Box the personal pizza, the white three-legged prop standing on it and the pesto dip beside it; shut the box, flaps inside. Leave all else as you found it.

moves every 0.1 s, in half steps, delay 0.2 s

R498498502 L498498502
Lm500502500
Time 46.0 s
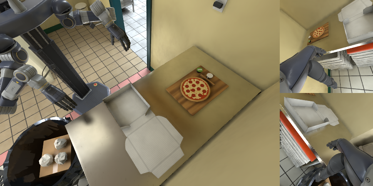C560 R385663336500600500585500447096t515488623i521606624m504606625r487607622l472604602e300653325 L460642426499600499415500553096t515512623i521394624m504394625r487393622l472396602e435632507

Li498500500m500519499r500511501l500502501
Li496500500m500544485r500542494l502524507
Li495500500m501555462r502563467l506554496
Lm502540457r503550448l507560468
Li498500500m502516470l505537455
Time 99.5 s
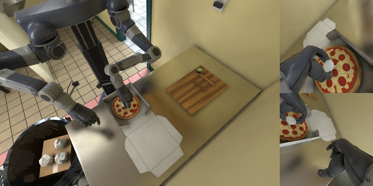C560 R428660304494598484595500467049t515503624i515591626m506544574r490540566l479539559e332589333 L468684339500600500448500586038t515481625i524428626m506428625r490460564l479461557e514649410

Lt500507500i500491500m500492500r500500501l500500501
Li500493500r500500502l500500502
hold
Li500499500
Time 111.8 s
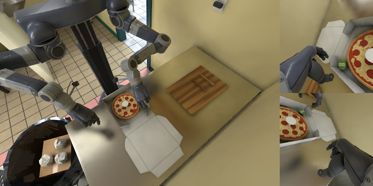C560 R428660304494599484595500467049t515503624i515591626m506544574r490540566l479539559e332589333 L498669335530595505485500599054t515488624i523419625m506419625r490460566l478461560e529634419

L525490533502524525500
L525490531502524525500
L523492528500522524500
L515494519500512514500
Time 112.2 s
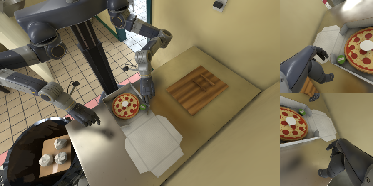C560 R428660304494598484595500467049t515503624i515591626m506544574r490540566l479539559e332589333 L503666341514599501503499600054t515488624i523419625m506419625r490460566l478461560e533637434

L505496507499504504500
hold
hold
hold
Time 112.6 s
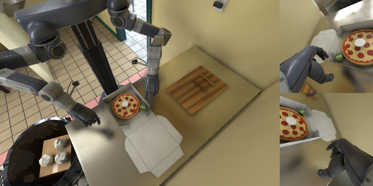C560 R429660304494598484595500467049t515503624i515591626m506544574r490540566l479539559e332589333 L506664345500600500516500599054t515488624i523419625m506419625r490460566l478461560e533639441

Rt500498501i500502500
Rt500494501i500507500
Rt500489500i500512499
Rt500488498i500512498
Rt501491498
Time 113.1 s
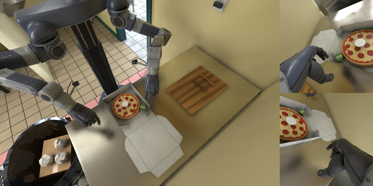C560 R428660304494598484595500467053t515500625i515594626m506544574r490540566l479539559e332589333 L506664345500600500516500599054t515488624i523419625m506419625r490460566l478461560e533639441

hold
hold
hold
R538510503498502502500t499504501i500496501e535526463
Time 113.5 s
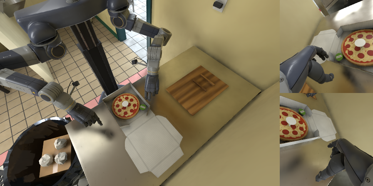C560 R428660304494598484595500467071t515488623i515605624m506544574r490540566l479539559e332589333 L506664345500600500516500599054t515488624i523419625m506419625r490460566l478461560e533639441

R577522501494506501500t499512501i500488501e566548434
R591528500493508503500t500513501i500488501e587542430
R589526501493508503500t500506501i500498500
R589524503493508503500t501517501i501486501m500500498r500500498l500500498
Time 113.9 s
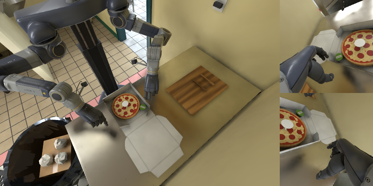C560 R439663304493598482594500465058t515496624i515595626m506544574r490540566l479539559e339594326 L506664345501600500516500599054t515488624i523419625m506419625r490460566l478461560e533639441

R584526504494508501500t500505500i500495500m500499500r499500500l501500500
R568528504494506501500t501516500i501484500m500500498r500500498l500500499
R550532503494504501500t500494499i500506499m500500501r500500501l500500501e568520483
R526538501
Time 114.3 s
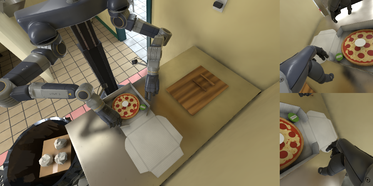C560 R458669304490597478591501459041t515508625i515585626m506543573r490540565l479539559e361601315 L506664345500600500516500599054t515488624i523419625m506419625r490460566l478461560e533639441

R508544501
R499544504 L498500502
R498540502
R498524502
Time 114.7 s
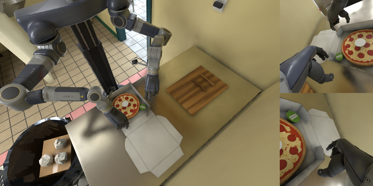C560 R464677304489597477591501458048t515504624i515590626m506544574r490540566l479539559e370607312 L507664345500600500516500599054t515488624i523419625m506419625r490460566l478461560e533639441

hold
R498500502
hold
R499498504500498500500t500505500i500497500
